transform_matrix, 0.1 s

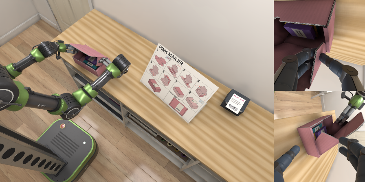R 555 -176 135, 9 85 -52, 13 51 85, 84, tips 0 -51 146, 12 49 147, -12 50 147. L 573 94 112, 70 -32 -64, 23 95 -22, 0, tips 0 7 144, 12 -8 147, -12 -8 146. Base. Camera 104 -732 1117, 38 27 -88, 57 -82 0
right matrix: -0.988 0.127 0.092 0.555 0.144 0.508 0.849 -0.176 0.061 0.852 -0.520 0.135; gripper: 0.084; thumb: 0.000 -0.051 0.146; index: 0.012 0.049 0.147; middle: -0.012 0.050 0.147
left matrix: -0.675 0.230 0.701 0.573 -0.007 0.948 -0.318 0.094 -0.738 -0.219 -0.638 0.112; gripper: 0.000; thumb: 0.000 0.007 0.144; index: 0.012 -0.008 0.147; middle: -0.012 -0.008 0.146
base: 0.000 0.000 0.000

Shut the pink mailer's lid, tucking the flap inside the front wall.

right matrix: -0.933 0.353 -0.065 0.568 0.052 0.311 0.949 -0.167 0.355 0.882 -0.309 0.134; gripper: 0.085; thumb: 0.000 -0.052 0.145; index: 0.012 0.050 0.147
left matrix: -0.680 0.234 0.695 0.573 -0.002 0.947 -0.321 0.093 -0.733 -0.220 -0.644 0.110; thumb: 0.000 -0.001 0.141; index: 0.012 0.006 0.139; middle: -0.012 0.000 0.142
